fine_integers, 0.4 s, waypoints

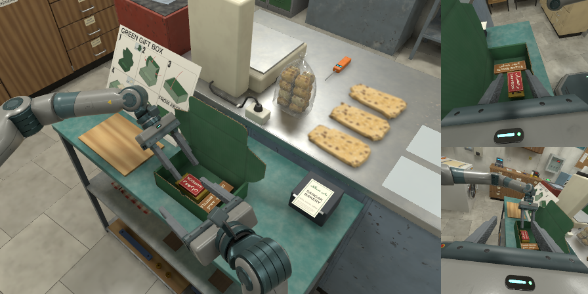R 531 -177 303, 22 90 -37, 98 -19 12, 97. L 695 0 105, 0 -75 -66, -100 0 0, 62. Base. Camera 254 -506 933, 52 43 -74, 65 -76 0
53102,-17674,30324,-16247,-14559,-12113,9699,69517,-1,10461,17223,-17202,7760,6211,0,0,0

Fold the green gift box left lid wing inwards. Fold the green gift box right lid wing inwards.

64293,-20870,24300,-18370,-16765,-9028,7599,71566,9356,13716,18612,-17978,6518,4911,-13,7,2
